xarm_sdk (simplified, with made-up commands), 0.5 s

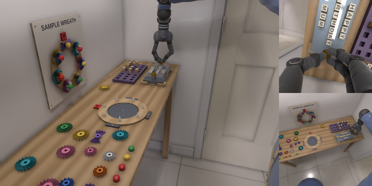R 817 -577 77, -1 0 -100, 89 46 -1, 2, tips 0 -10 173, 15 15 177, -15 14 177. Base. Camera 218 540 478, 51 -74 -45, -83 -56 0
arm.set_servo_cartesian([816.6, -576.8, 77.0, -179.6, 0.0, 117.6])
arm.set_gripper_position(12)
arm.move_thumb(0.0, -10.1, 172.5)
arm.move_index(15.2, 15.0, 176.9)
arm.move_middle(-15.2, 14.1, 176.9)
base.move(0.0, 0.0, 0.0)

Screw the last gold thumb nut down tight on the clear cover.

arm.set_servo_cartesian([815.2, -576.8, 72.1, -180.1, 0.1, 84.1])
arm.set_gripper_position(0)
arm.move_thumb(0.0, -2.3, 168.5)
arm.move_index(15.2, 5.4, 172.3)
arm.move_middle(-15.2, 2.8, 171.8)
